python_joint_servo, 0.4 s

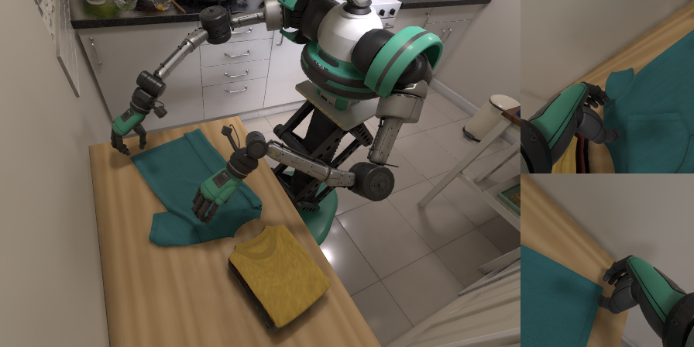R joints 81 33 -87 64 57 -47 42, 687 -187 833, 0 2 -100, 100 3 0, 31, tips 15 24 124, 21 69 125, 4 70 125, -12 70 122, -28 72 109. L joints 39 28 -37 102 17 -79 40, 575 146 854, 5 0 -100, -100 -4 -5, 61, tips 15 -10 125, 21 -86 125, 4 -86 125, -12 -87 122, -27 -88 110. Torso joints 249. Base. Camera 749 517 1485, -43 -49 -76, -82 56 11
right.servo_j([1.408, 0.574, -1.524, 1.122, 0.996, -0.828, 0.730])
right.gripper.move(0.031)
right.move_thumb(0.015, 0.024, 0.124)
right.move_index(0.021, 0.069, 0.125)
right.move_middle(0.004, 0.070, 0.125)
right.move_ring(-0.012, 0.070, 0.122)
right.move_little(-0.028, 0.072, 0.109)
left.servo_j([0.680, 0.497, -0.638, 1.772, 0.291, -1.379, 0.706])
left.gripper.move(0.061)
left.move_thumb(0.015, -0.010, 0.125)
left.move_index(0.021, -0.086, 0.125)
left.move_middle(0.004, -0.086, 0.125)
left.move_ring(-0.012, -0.087, 0.122)
left.move_little(-0.027, -0.088, 0.110)
torso.move(0.249)
base.move(0.000, 0.000, 0.000)

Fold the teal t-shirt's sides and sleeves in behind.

right.servo_j([1.406, 0.575, -1.524, 1.125, 0.993, -0.826, 0.733])
right.gripper.move(0.030)
right.move_index(0.021, 0.070, 0.125)
left.servo_j([0.786, 0.413, -0.652, 1.580, 0.298, -1.329, 0.650])
left.gripper.move(0.046)
left.move_thumb(0.015, -0.021, 0.124)
left.move_index(0.021, -0.078, 0.126)
left.move_middle(0.004, -0.080, 0.125)
left.move_ring(-0.012, -0.080, 0.122)
left.move_little(-0.027, -0.082, 0.110)
